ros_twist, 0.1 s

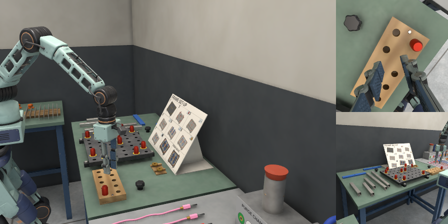R 414 -431 915, 0 0 -100, -74 -68 0, 34. Base. Camera 215 -1489 1454, 37 88 -29, 92 -39 -1

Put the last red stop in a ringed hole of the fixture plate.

twist: {linear: {x: -0.090, y: -0.117, z: -0.045}, angular: {x: 0.00, y: 0.00, z: 0.00}}
gripper: {position: 0.034}
cmd_vel: {linear: {x: 0.000, y: 0.000}, angular: {z: 0.00}}
